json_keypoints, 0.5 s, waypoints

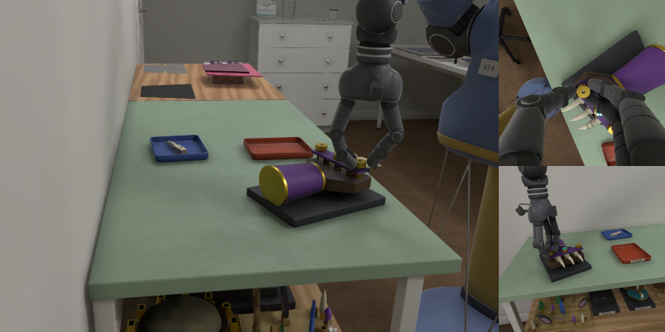R 717 95 923, 0 0 -100, 77 -64 0, 18, tips 0 -21 177, 15 20 178, -15 18 179. Camera 1366 750 1225, -49 -80 -34, -86 51 3
{"arm": {"points": [716.9, 95.3, 1043.2, 702.1, 107.3, 923.2, 731.3, 83.2, 923.2], "thumb": [0.0, -21.3, 176.6], "index": [15.2, 19.7, 178.5], "middle": [-15.2, 18.5, 179.1]}}

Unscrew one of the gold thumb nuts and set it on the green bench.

{"arm": {"points": [719.9, 96.2, 1042.5, 724.0, 117.1, 922.4, 715.4, 74.1, 922.6], "thumb": [0.0, -24.4, 176.7], "index": [15.2, 23.0, 178.6], "middle": [-15.2, 22.3, 178.5]}}
